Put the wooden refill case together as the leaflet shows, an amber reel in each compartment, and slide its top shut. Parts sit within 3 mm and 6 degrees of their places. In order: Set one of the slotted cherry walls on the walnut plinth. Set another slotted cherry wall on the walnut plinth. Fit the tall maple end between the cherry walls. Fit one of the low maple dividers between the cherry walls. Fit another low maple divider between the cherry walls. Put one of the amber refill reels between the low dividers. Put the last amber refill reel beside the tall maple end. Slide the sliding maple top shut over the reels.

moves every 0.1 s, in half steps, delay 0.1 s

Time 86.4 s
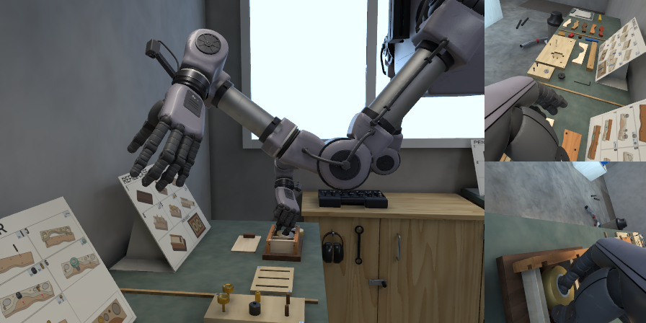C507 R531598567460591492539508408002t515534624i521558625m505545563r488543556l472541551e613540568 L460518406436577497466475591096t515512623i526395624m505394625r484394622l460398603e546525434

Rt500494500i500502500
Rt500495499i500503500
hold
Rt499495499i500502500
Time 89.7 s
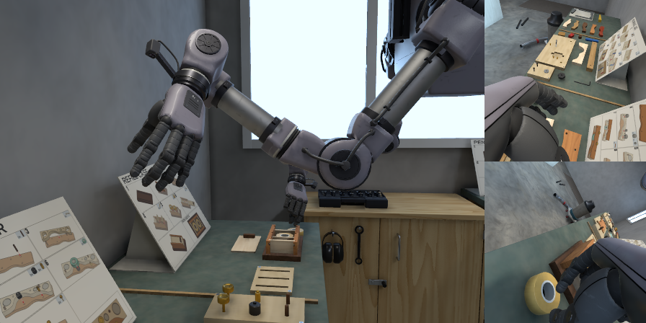C507 R544600595466593486514490401010t515529624i522564625m505543574r489540566l473538559e621527593 L460518406436577497466475591096t515512623i526395624m505394625r484394622l460398603e546525434

R500522500
R500518500
R500512500
hold
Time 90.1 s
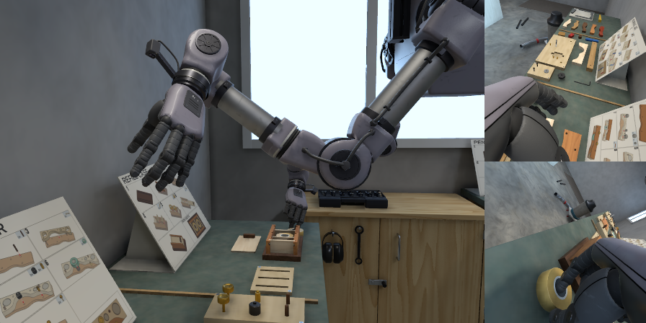C507 R544604595466593486514490401010t515529624i522564625m505544574r489540566l473538559e619528592 L460518406436577497466475591096t515512623i526395624m505394625r484394622l460398603e546525434

hold
hold
Rt500504500i500497500
Rt500505500i500496500
Ri500496500
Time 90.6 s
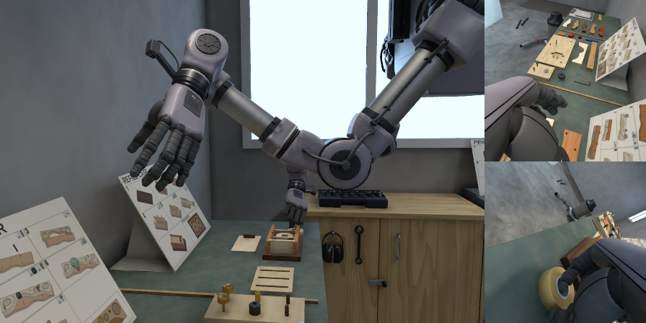C507 R544604595466593486514490401006t515531624i522562625m505544574r489540566l473538559e619528592 L460518406436577497466475591096t515512623i526395624m505394625r484394622l460398603e546525434

Rt500505500i500495500
Rt499500500i500495500
Rt500503499i500497499
Rt501509497i499492497m500500497r500500498l500500498
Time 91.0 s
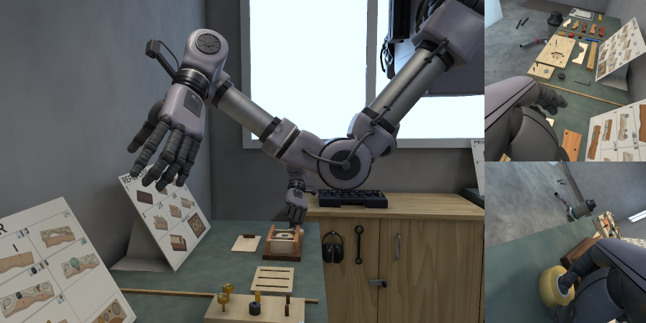C507 R544604595466593486514490401004t515532625i521559626m505544574r489540566l473538559e619528592 L460518406436577497466475591096t515512623i526395624m505394625r484394622l460398603e546525434

Rt502515495i499488495r500500497
R500490500i499488495m500500497l500500497
R498472499502498501500t502515496i499487495m500500497r500500497
R499452497504496501500t503514496m500500497r500500497l500500498
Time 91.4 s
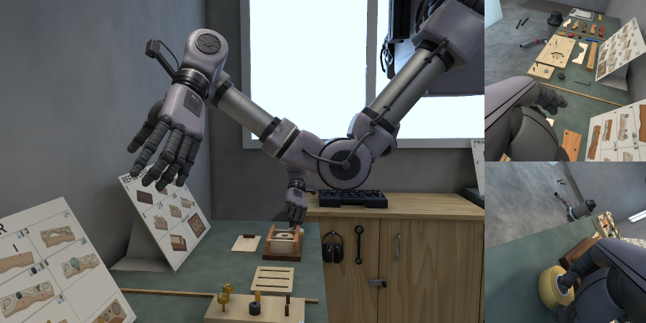C507 R544602595466593486514491401001t514535624i521558625m505544571r489540563l473538557e620527593 L460518406436577497466475591096t515512623i526395624m505394625r484394622l460398603e546525434

R497436491504494501500m500500497l500500498
R491426474506492502500m500500497r500500497l500500498
R483420455507488504500
R477430434507486504500i499486495m500500497r500501497l500501498
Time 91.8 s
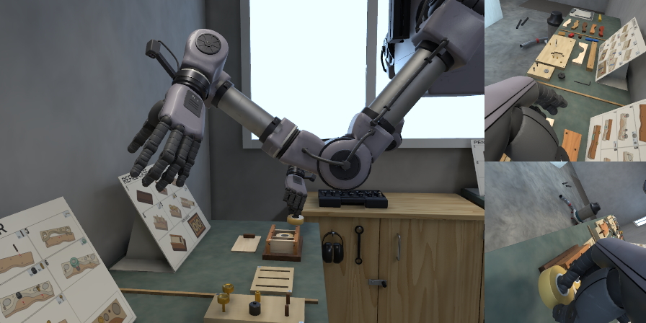C507 R542587590465593489520496402001t514535624i521559625m505544567r489540559l473538554e626524597 L460518406436577497466475591096t515512623i526395624m505394625r484394622l460398603e546525434

R469450417507484504500
R465470403507484504500t504513496m500500497r500501498l500501498
R463486398509484505500
R463498398509486505500
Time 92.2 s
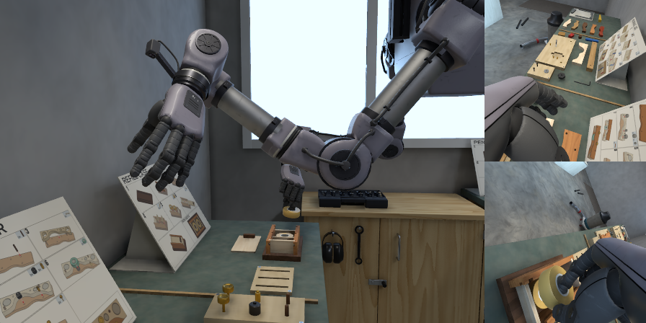C507 R536580571463592490531503405001t514535624i521559626m505544564r488541557l473539552e622533583 L460518406436577497466475591096t515512623i526395624m505394625r484394622l460398603e546525434

R462504400509486505500i499486494m500501499r500501499l500501499
R467512410507488504500
R475516427505492504500
R483522448503494503500
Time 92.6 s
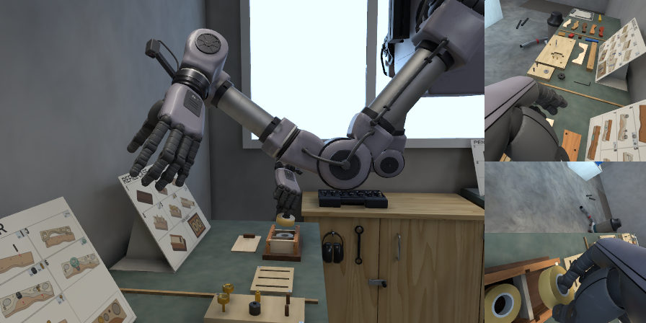C507 R529582553460591492538508408002t514535624i521558625m505545563r488542556l472540551e612542558 L460518406436577497466475591096t515512623i526395624m505394625r484394622l460398603e546525434

R491528470
R495524488502498501500
hold
hold
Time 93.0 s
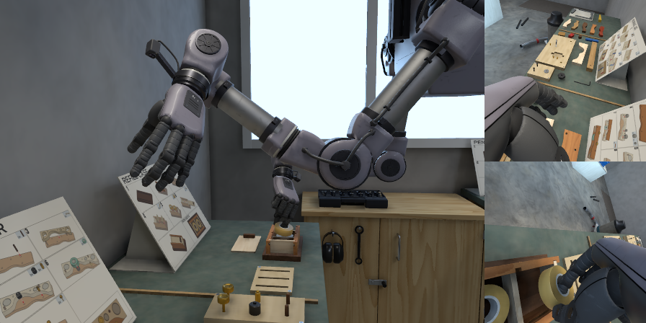C507 R528586549459591492540510409002t514535624i521558625m505545563r488542556l472540551e610543551 L460518406436577497466475591096t515512623i526395624m505394625r484394622l460398603e546525434

hold
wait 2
Rt505514496r500501500l500501499
hold
hold
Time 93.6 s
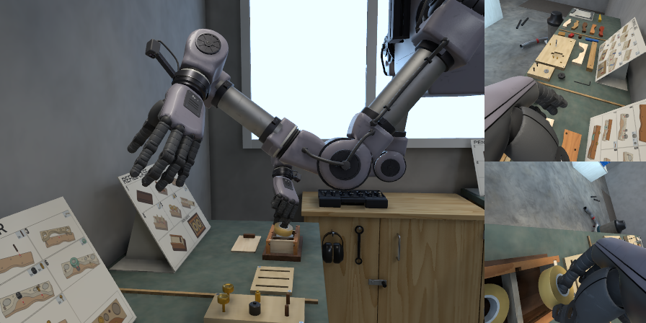C507 R528586549459591492540510409002t515535624i521558625m505545563r488543556l472540551e610543551 L460518406436577497466475591096t515512623i526395624m505394625r484394622l460398603e546525434

R500502500
R501504503499504497500
R501508504497506495500
R501508504497506495500
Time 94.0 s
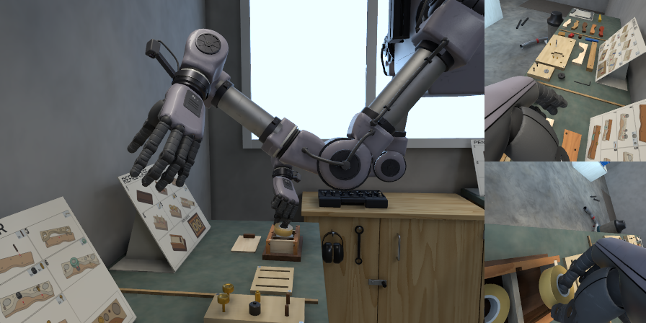C507 R528587549460591492539509408002t516535624i521559625m505545563r488543556l472541550e611543552 L460518406436577497466475591096t515512623i526395624m505394625r484394622l460398603e546525434

R499508502499506497500
R499510502
R502512501
R500512500
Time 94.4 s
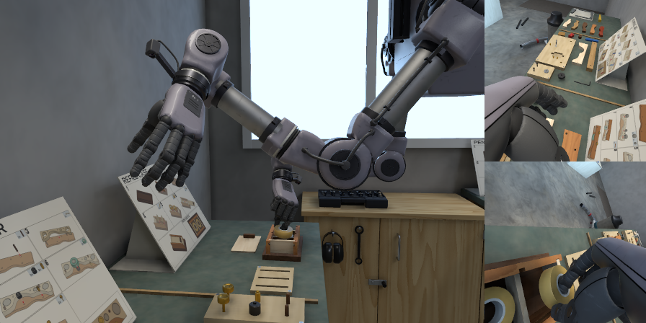C507 R528589550462592493536507407002t516535624i521559625m505545563r488543556l472541550e611543552 L460518406436577497466475591096t515512623i526395624m505394625r484394622l460398603e546525434

R500512500
R500512500
R500510500
R500512500
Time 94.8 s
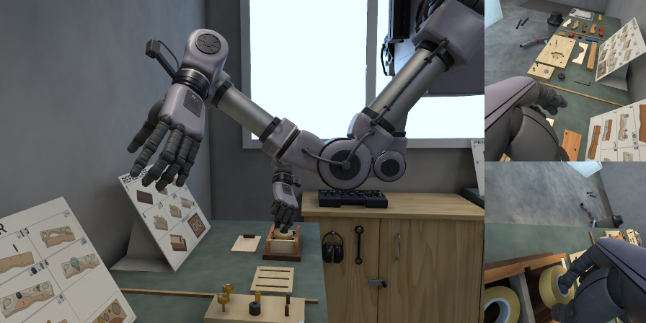C507 R528591550462592493536508407002t516535624i521559625m505545563r488543556l472541550e611543552 L460518406436577497466475591096t515512623i526395624m505394625r484394622l460398603e546525434

R500512500
R500512500
R500510500
R500512500t502514495
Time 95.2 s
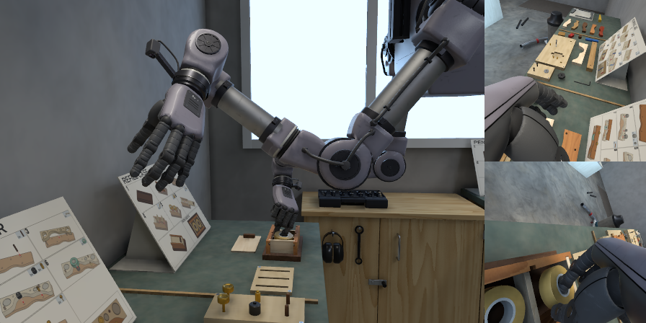C507 R528594550462592493536508407002t516535624i521559625m505545563r488543556l472541550e610543552 L460518406436577497466475591096t515512623i526395624m505394625r484394622l460398603e546525434

R500512500
R500512500
R500510500
R500510500
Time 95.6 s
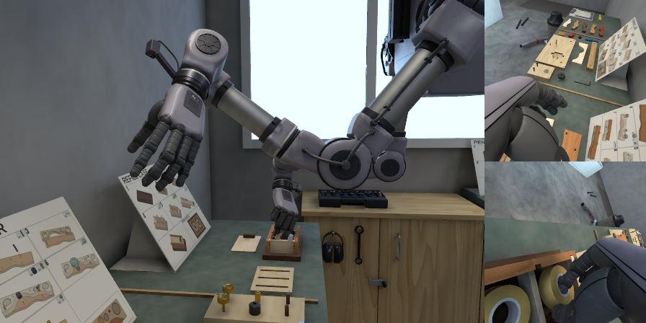C507 R528596550462592493536508407002t514535624i521558625m505545563r488543556l472541550e610543551 L460518406436577497466475591096t515512623i526395624m505394625r484394622l460398603e546525434

R500506500
R500504500
R500502500
R500502500
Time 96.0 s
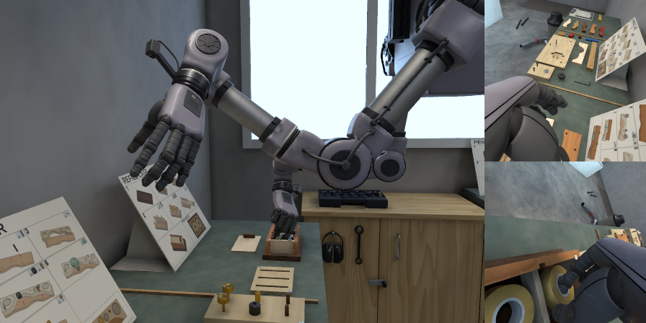C507 R528597550462592493536508407002t514535624i521558625m505545563r488543556l472541550e610543551 L460518406436577497466475591096t515512623i526395624m505394625r484394622l460398603e546525434

hold
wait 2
Rt499494500i500502500
Rt499495499i500503500
Rt499495499i500503500
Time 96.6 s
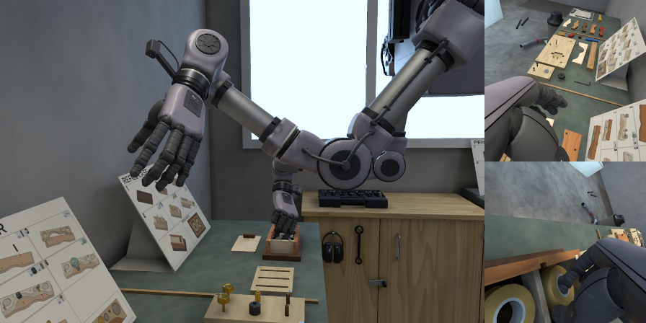C507 R528598550462592493536508407006t514532624i522560625m505545563r488543556l472541550e610543551 L460518406436577497466475591096t515512623i526395624m505394625r484394622l460398603e546525434

Rt499495499
Rt500498500i500499500
Rt500500501
hold
hold
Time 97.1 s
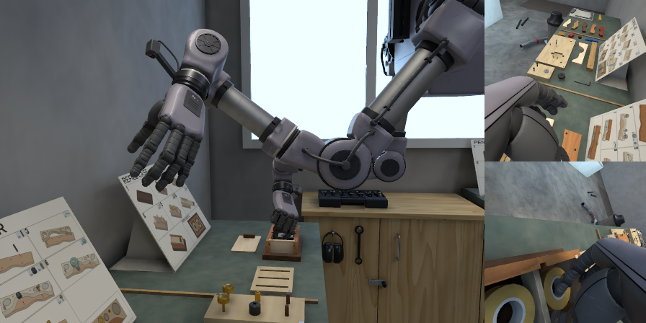C507 R528598550462592493536508407008t513529624i522560625m505545563r488543556l472541550e610543551 L460518406436577497466475591096t515512623i526395624m505394625r484394622l460398603e546525434

hold
hold
R500480500
R500462500
R500454500
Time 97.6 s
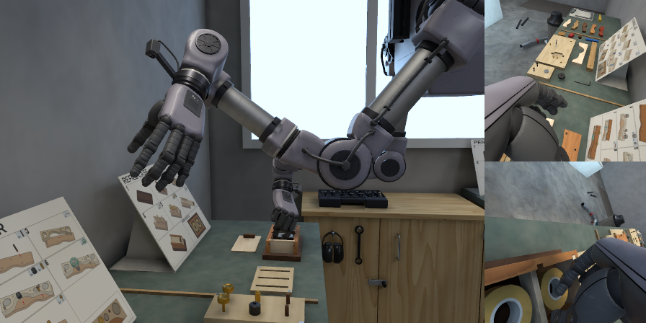C507 R528594550461592493536508407008t513529624i522560625m505545563r488543556l472541550e611543552 L460518406436577497466475591096t515512623i526395624m505394625r484394622l460398603e546525434

R500462500
R500476500
hold
hold
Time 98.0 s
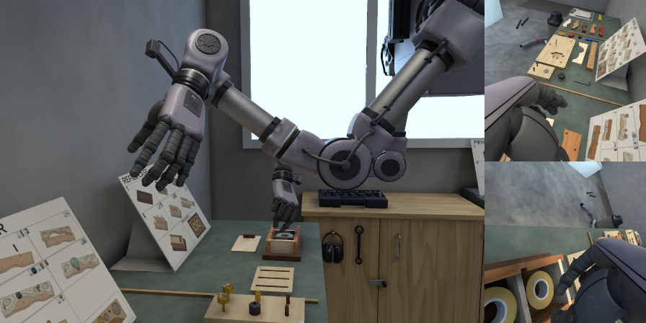C507 R528588550462592493536508407008t513529624i522560625m505545563r488543556l472541550e611543552 L460518406436577497466475591096t515512623i526395624m505394625r484394622l460398603e546525434

hold
Rt500499501i500502501m500500501
Rt500490502i501513503m500496511
Rt501478502i502527503m500507540r500499503l500499501
Rt501465499i503532501m500540558r500499505l500499504
Rt502470498i503532497m500557550r500497507l501497506
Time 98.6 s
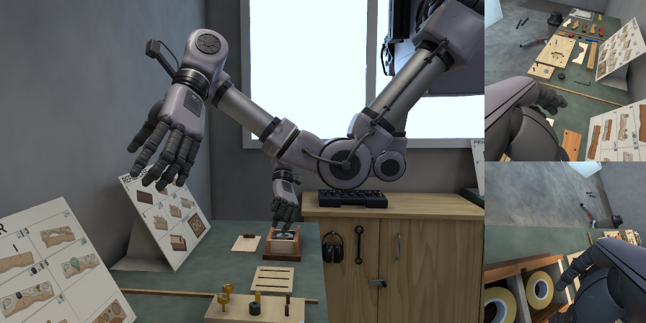C507 R528589550462592493536508407030t514515626i523579629m505542589r488543557l472540551e611543552 L460518406436577497466475591096t515512623i526395624m505394625r484394622l460398603e546525434

Ri502521495m500555523r500498507l500499505
Rt501490498i501511497l500499505
Rm500514499r500500503l500499504
Rl500499503
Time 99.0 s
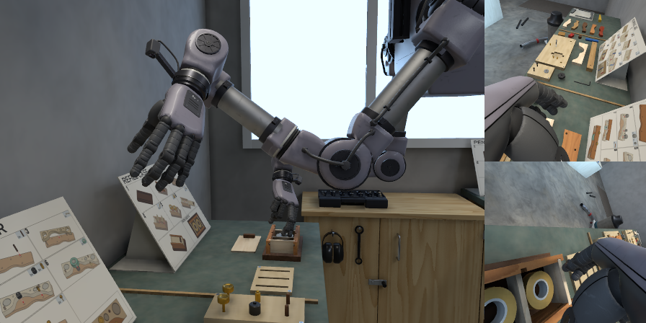C507 R528589550462592493536508407096t515490624i526603625m505603625r489540565l473538558e611543552 L460518406436577497466475591096t515512623i526395624m505394625r484394622l460398603e546525434

hold
Rt500502501i500499500m500499500
R494494506499502497500t500509501i500496501m500496500
R486486517499508496500t500512501i499493501m500492500
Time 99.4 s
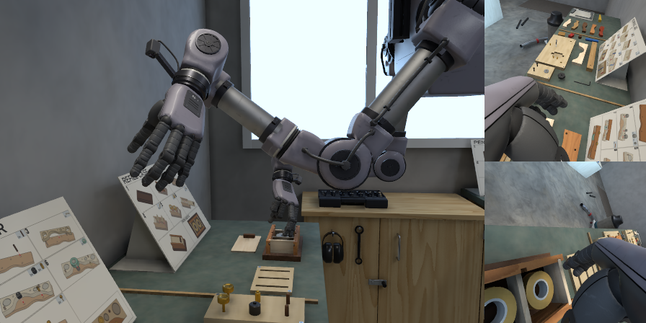C507 R528588550462592493535507407096t515490624i526603625m505605625r489540566l473537560e610543553 L460518406436577497466475591096t515512623i526395624m505394625r484394622l460398603e546525434

R478484531500516494500t500512501i499491501m500490500
R470488541500520494500t500509501i499490500m500489500
R464492547499524489500i499490500m500489500
R460494553498530487500i499490500m500489500
